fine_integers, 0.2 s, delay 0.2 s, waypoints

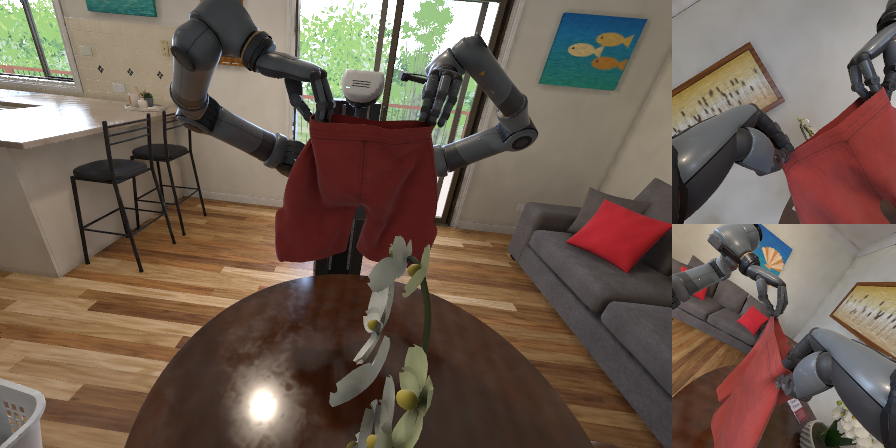R 446 -168 1239, 1 34 -94, 32 89 33, 0, tips 16 42 122, 24 53 125, 6 52 124, -13 48 121. L 437 48 1260, 52 -30 -79, -78 20 -59, 0, tips 15 -48 121, 24 -55 125, 6 -56 125, -13 -49 121. Camera 1040 -213 1327, -88 15 -45, 12 99 9
44568,-16842,123853,-4985,-30068,-5368,0,1594,4222,12238,2395,5259,12533,560,5242,12397,-1261,4773,12144,43685,4818,125981,-16308,22211,-8535,0,1526,-4763,12058,2423,-5545,12514,560,-5561,12503,-1273,-4895,12113

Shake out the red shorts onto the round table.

43751,-16944,125253,-5282,-31027,-5341,0,2095,7109,10749,2191,3159,11497,560,4337,11969,-1284,4812,12128,44003,5788,125181,-17253,22473,-5345,0,2117,-7126,10764,2222,-3434,11507,560,-4549,11977,-1290,-4982,12112
